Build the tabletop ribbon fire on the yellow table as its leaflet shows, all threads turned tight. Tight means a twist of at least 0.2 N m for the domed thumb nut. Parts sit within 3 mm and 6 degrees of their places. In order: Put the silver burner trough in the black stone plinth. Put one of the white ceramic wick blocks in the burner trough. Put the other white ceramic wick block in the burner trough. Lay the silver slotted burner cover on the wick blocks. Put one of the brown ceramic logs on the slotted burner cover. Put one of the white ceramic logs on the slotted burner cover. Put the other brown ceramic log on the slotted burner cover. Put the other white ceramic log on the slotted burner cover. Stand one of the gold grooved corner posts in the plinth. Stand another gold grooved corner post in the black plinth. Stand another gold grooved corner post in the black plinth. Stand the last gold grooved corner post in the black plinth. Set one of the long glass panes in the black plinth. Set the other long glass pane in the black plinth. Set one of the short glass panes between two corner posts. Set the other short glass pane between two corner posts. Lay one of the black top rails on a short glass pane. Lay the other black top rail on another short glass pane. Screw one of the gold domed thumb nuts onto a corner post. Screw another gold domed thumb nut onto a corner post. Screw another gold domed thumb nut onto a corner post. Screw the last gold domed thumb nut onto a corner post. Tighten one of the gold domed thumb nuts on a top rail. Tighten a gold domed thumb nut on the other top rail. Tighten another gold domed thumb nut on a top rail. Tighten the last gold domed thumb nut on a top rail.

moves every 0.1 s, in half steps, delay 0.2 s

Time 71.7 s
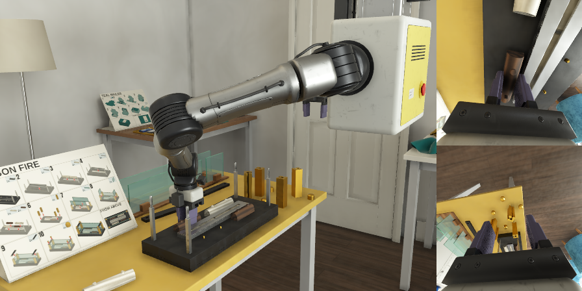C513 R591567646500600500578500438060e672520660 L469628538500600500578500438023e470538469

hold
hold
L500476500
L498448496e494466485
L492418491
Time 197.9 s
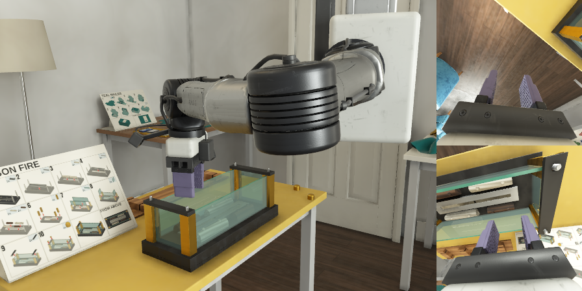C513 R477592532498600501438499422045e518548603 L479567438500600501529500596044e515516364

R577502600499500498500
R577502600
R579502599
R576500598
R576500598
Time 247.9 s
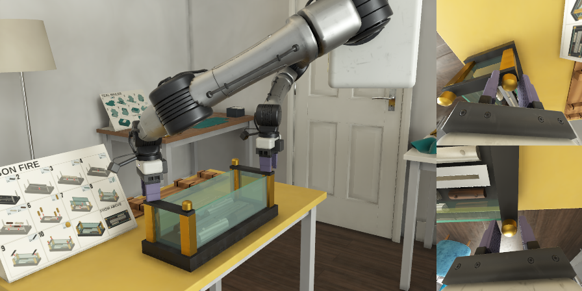C513 R536599577500600500532501595037e566515643 L446599518500600500444500583037e476526447

R500500500500398500463 L500500500500394500463
R498500501500436500500 L500500500500432500500
R500500500500476500500
R502500499
L500500500500500500500
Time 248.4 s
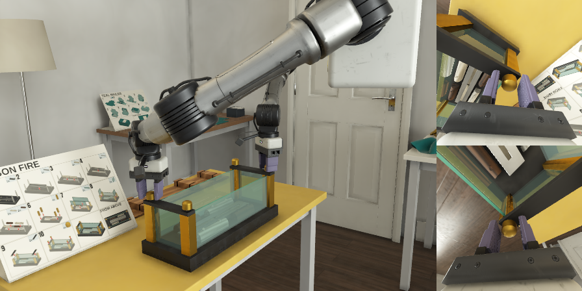C513 R536599577500600500463500593035e560510643 L446599518500600500403500524036e478530447

hold
hold
hold
R499500498500508500500 L500500500500508500500
R499500498500550500500 L500500500500550500500
R499500498500594500500 L500500500500594500500e490482502
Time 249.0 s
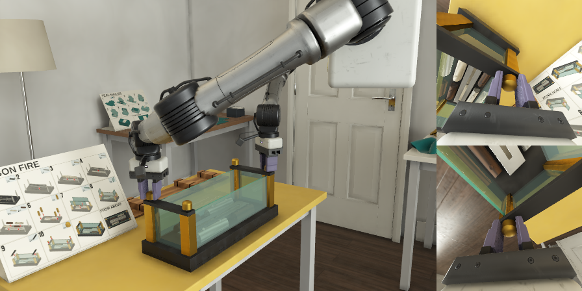C513 R536599577500600500465500594026e560510643 L446599518500600500404500526026e478530447

R499500498500616500500 L502500499500616500500
R499500498500620500500 L502500499500618500500
R499500498500620500500 L503500501500618500500e489480505
R499500498500620500500 L503500501500620500500
R499500498500620500500e526520500 L502500499500620500500
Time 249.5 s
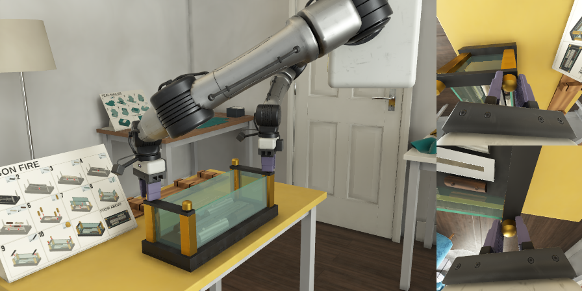C513 R536599577500600500550500586026e569517643 L446599518500600500459500591026e475525447

R499500498500620500500 L502500499500620500500
R499500498500620500500 L502500499500620500500
R499500498500620500500 L502500499500620500500e492482506
R500500500500620500500 L502500499500620500500
R500500500500620500500 L502500499500620500500
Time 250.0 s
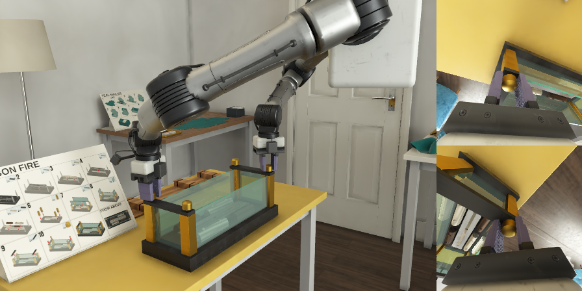C513 R536599577500600500598500481026e576523642 L446599518500600500573500569026e473521448

R500500500500620500500e519518494 L502500499500620500500
R499500498500618500500 L502500499500618500500
R499500498500618500500 L502500499500618500500e493484505
R499500498500620500500 L502500499500620500500
R499500498500620500500 L502500499500620500500
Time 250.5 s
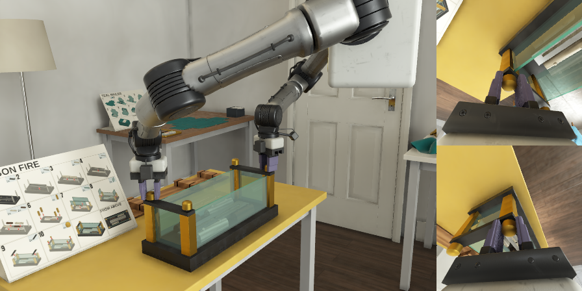C513 R536599577500600500527500404026e582528640 L446599518500600500594500466026e472518450

R501500497500618500500e522520491 L500500500500620500500e496488506
R501500497500618500500 L500500500500620500500
R499500498500620500500 L500500500500618500500
R499500498500620500500 L500500500500618500500e497490503
R499500498500618500500e522522486 L500500500500620500500
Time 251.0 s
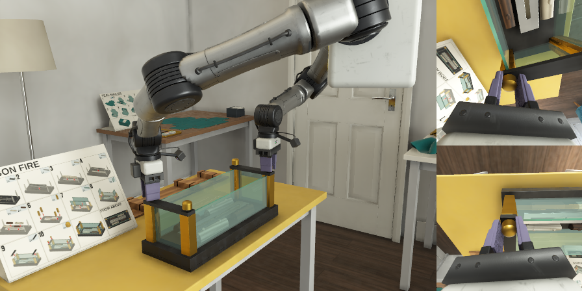C513 R536600578500600500425500434026e588534637 L446600518500600500511500401026e471515451

R499500498500618500500 L500500500500620500500
R499500498500610500511 L500500500500610500511
R499500498500570500500 L500500500500570500500
R499500498500526500500 L500500500500526500500
hold
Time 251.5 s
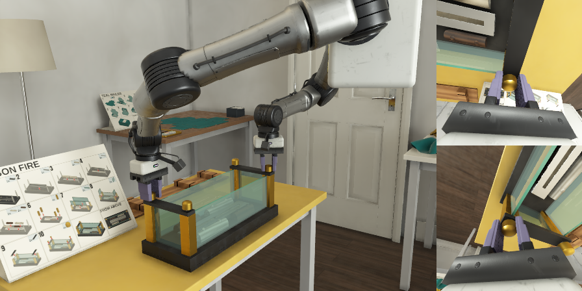C513 R536600578500600500402500520026e595540633 L446600518500600500426500432026e471513452

hold
hold
hold
L500500500
hold
hold
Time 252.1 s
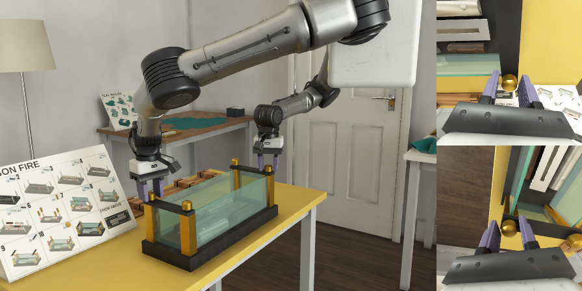C513 R536600577500600500403500525037e595541633 L446600518500600500423500436037e471513452

L500500500500454500500e499498503
R500500500500492500500 L500500500500410500500
R500500500500452500500e485486511 L500500500500392500500
R500500500500408500500 L500500500500390500500
R501500502500386500500 L498498501500390500500e501504497
R501500502500382500500 L500500500500390500500
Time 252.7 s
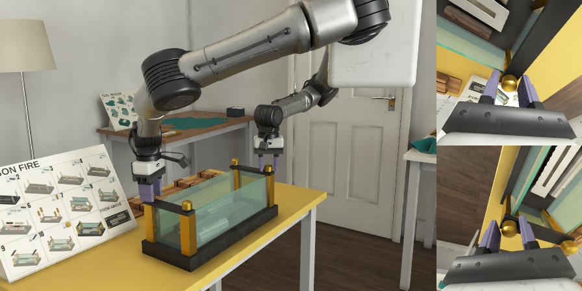C513 R536600577500600500401500490037e592538635 L446600518500600500487500401037e471515451

R500500500500382500500 L500500500500390500500
R500500500500382500500e473476514 L502500499500390500500e503508497
R500500500500382500500 L500500500500390500500
R500498500500382500500 L500500500500390500500
R502500499500382500500 L500500500500390500500e503510497
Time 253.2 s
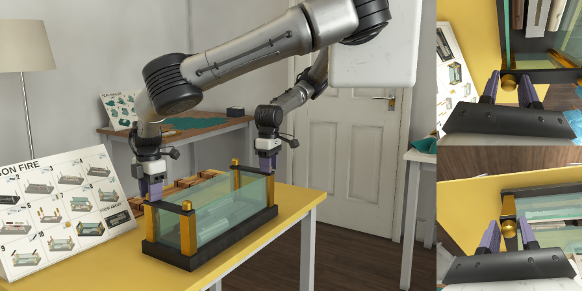C513 R536600577500600500464500407037e585532639 L446599518500600500578500437037e472516450

R500500500500382500500 L500500500500390500500
R498500501500382500500e473476509 L500500500500390500500
R500500500500382500500 L502502499500390500500
R500500500500382500500 L500500500500390500500e504508498
R500500500500384500500 L500500500500390500500
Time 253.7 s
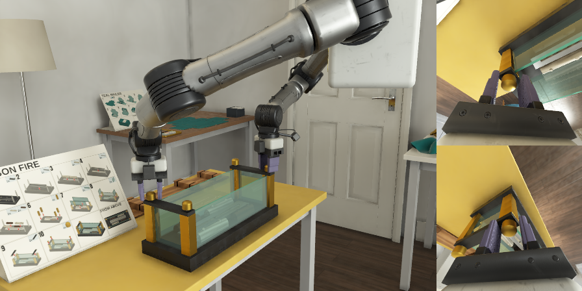C513 R536600577499600500567501426037e579526641 L446600518500600500594500534037e473520449

R500500500500384500500 L498498501500390500500
R500500500500382500500 L500500500500390500500
R500498500500382500500e469476504 L500502500500390500500e506510498
R499498498500382500500 L500500500500390500500
R499500498500382500500 L500498500500390500500
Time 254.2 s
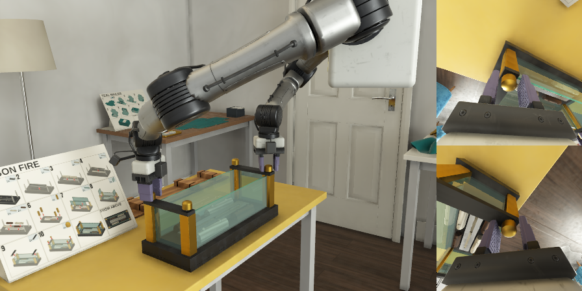C513 R536600577500600500593501537037e573520643 L446600518500600500509500600037e475523448

R502500499500382500500 L502500499500390500500e507514495
R501500502500382500500 L502502499500390500500
R498500501500382500500 L498500501500390500500
R500500500500382500500e462472497 L500500500500390500500e510516498
R502500499500390500463 L500500500500398500463
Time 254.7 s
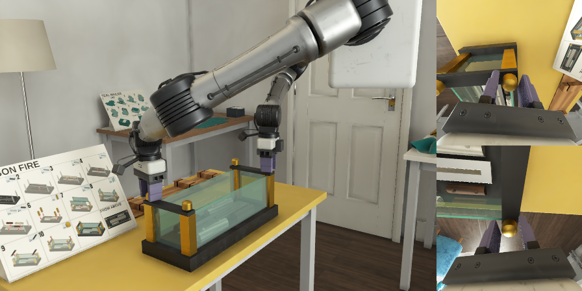C513 R536600577500600500509500600037e565514643 L446600518500600500419500559037e477528447

R498500501500432500500 L500500500500436500500
R500500500500476500500
L500500500501496502500
hold
hold
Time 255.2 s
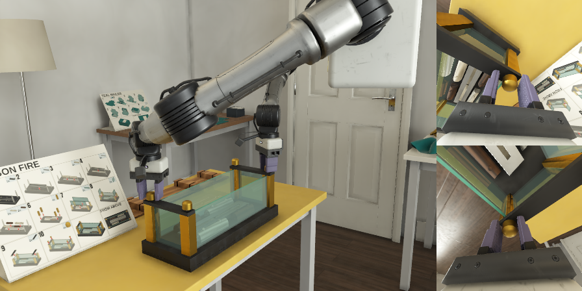C513 R536600577500600500468500595027e560510643 L446600518500600500403500524029e478530447

hold
hold
R500500500500508500500 L502500499500510500500
R499500498500548500500 L502500499500550500500
R499500498500594500500 L502500499500594500500e488480503
R499500498500616500500 L502500499500616500500
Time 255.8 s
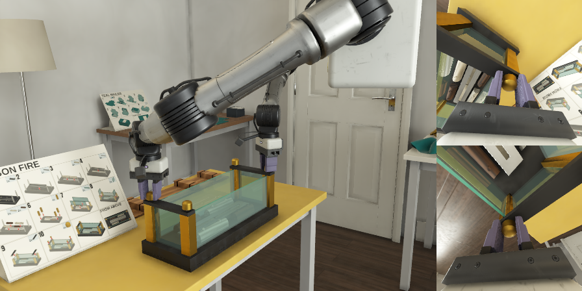C513 R536600577500600500474500597026e562512643 L446600518500600500405500531026e478529447

R499500498500618500500 L500500500500620500500
R499500498500620500500 L500500500500618500500
R499500498500620500500 L500500500500618500500e491480504
R499500498500620500500 L500500500500620500500
R499500498500620500500e523520497 L500500500500620500500
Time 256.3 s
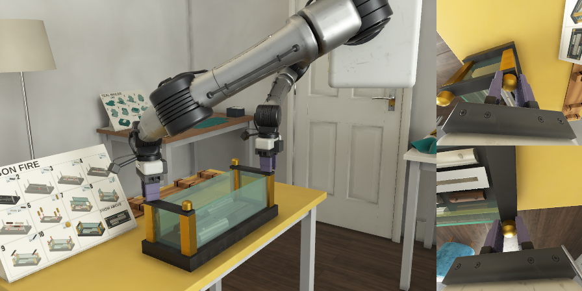C513 R536600577500600500572500569026e571519643 L446600518500600500480500598026e475524448

R499500498500618500500 L500500500500620500500
R499500498500618500500 L500500500500620500500e492484506
R499500498500620500500 L500500500500618500500
R499500498500620500500 L500500500500618500500
R499500498500620500500e521518493 L501500502500620500500e494484507
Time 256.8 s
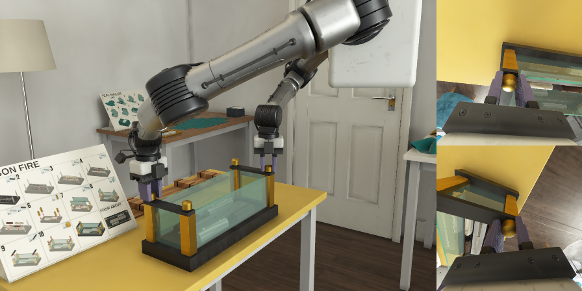C513 R536600578500600500594500466026e577525642 L446600518500600500580500561026e473520449

R499500498500618500500 L501500502500620500500
R499500498500618500500 L501500502500620500500
R499500498500618500500 L501500502500618500500e495488504
R499500498500620500500 L503500501500618500500
R499500498500620500500e519520490 L503500501500620500500
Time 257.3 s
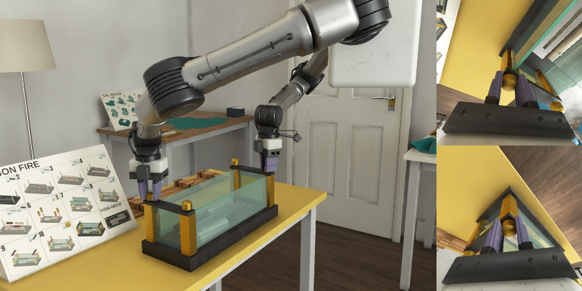C513 R536600578500600500500500400026e584530640 L446600518500600500584500446026e472517450

R499500498500618500500 L503500501500620500500
R499500498500618500500 L503500501500620500500e496488506
R499500498500620500500 L503500501500620500500
R499500498500620500500 L503500501500620500500
R499500498500618500500e523524484 L503500501500618500500e497490503
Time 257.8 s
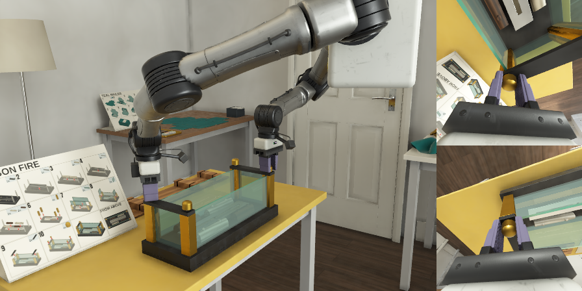C513 R536600577500600500410500456026e590536636 L446600518500600500488500401026e471514451

R499500498500610500512 L502500499500610500511
R499500498500570500500 L502500499500570500500
R499500498500526500500 L502500499500526500500
hold
hold
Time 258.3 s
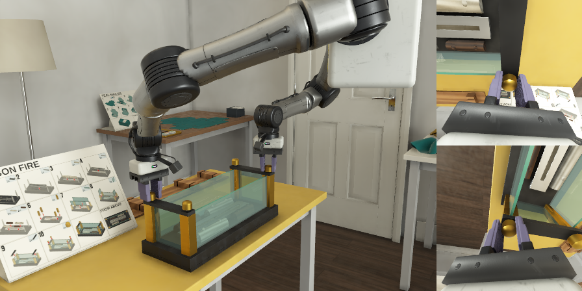C513 R536600577500600500405500530031e595541633 L446600518500600500423500436030e470513452

hold
hold
hold
R500500500500450500500 L500500500500450500500
R500500500500400500500 L500500500500400500500e501502497
R501500502500382500500 L500500500500382500500
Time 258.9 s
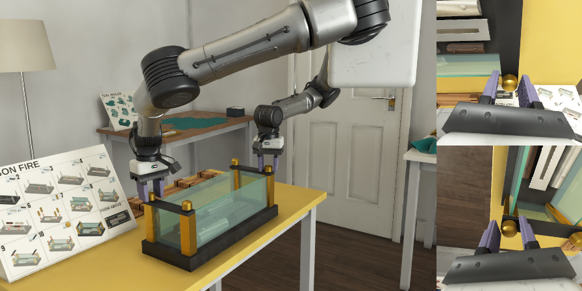C513 R536600577500600500401500516038e594540633 L446600518500600500433500426037e471513452

R501500502500382500500e471472519 L498500501500382500500
R500500500500382500500 L500502500500382500500
R500500500500382500500 L500500500500382500500e503506497
R500500500500382500500 L500500500500380500500
R500500500500380500500 L500500500500380500500
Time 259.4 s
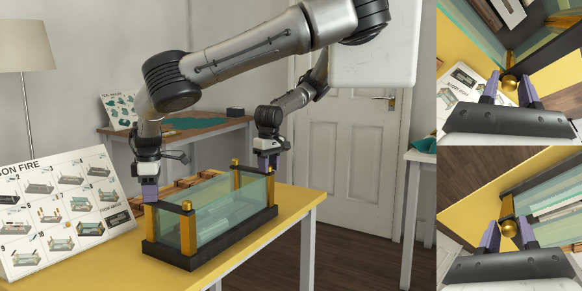C513 R536600577500600500433500426038e587533638 L446600518500600500526500403037e471515451

R500500500500382500500 L500500500500382500500e504510494
R500498500500382500500 L500500500500382500500
R500498500500382500500e472476510 L500500500500382500500
R500500500500380500500 L502500499500380500500e503508497
R500500500500380500500 L500500500500380500500
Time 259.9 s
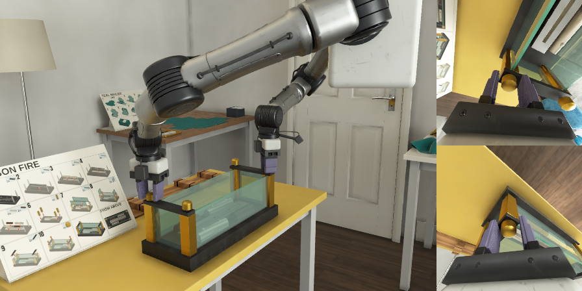C513 R536600577499600500547500412038e581527641 L446600518500600500600500491037e472519450

R500500500500380500500 L498500501500380500500
R500500500500382500500 L500502500500382500500e507514495
R500500500500382500500 L500500500500382500500
R500500500502382499500 L500498500500382500500
R500500500500380500500 L502500499500380500500e505512496
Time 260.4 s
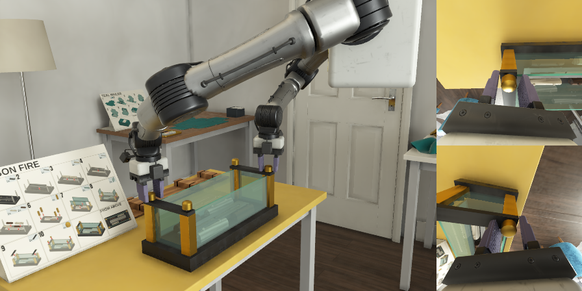C513 R536600577499600500600501503038e574522642 L446600518500600500552500585037e474522449

R499500498500380500500 L502500499500380500500
R498500501500382500500e466474501 L498500501500382500500
R500500500500382500500 L500500500500382500500
R501498502500380500500 L500500500500380500500e507514497
R502498499500382500500 L500500500500380500500
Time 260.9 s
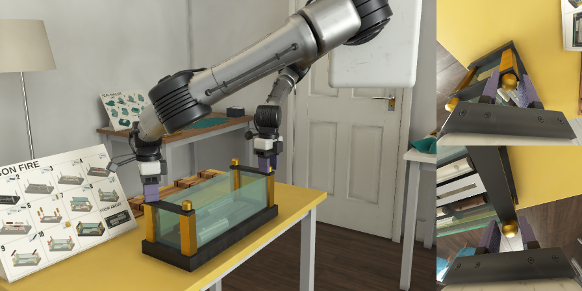C513 R536600577500600500541500591038e566516643 L446600518500600500447500584037e476526447

R500500500500390500463 L500500500500390500463
R500500500500430500500 L500500500500430500500
hold
hold
hold
